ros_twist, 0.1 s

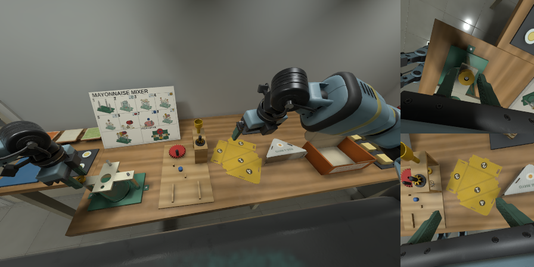R 415 -236 249, 33 3 -94, 11 -99 1, 109. L 386 379 137, 0 0 -100, 98 19 0, 41. Base. Head -8 44. Camera 101 -11 581, 71 -10 -69, -14 -99 0

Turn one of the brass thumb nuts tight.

right_twist: {linear: {x: 0.000, y: 0.000, z: 0.000}, angular: {x: 0.00, y: 0.00, z: 0.00}}
right_gripper: {position: 0.109}
left_twist: {linear: {x: 0.000, y: 0.000, z: 0.000}, angular: {x: 0.00, y: -0.01, z: 0.04}}
left_gripper: {position: 0.041}
cmd_vel: {linear: {x: 0.000, y: 0.000}, angular: {z: 0.00}}
head: {pan: 0.00, tilt: 0.00}
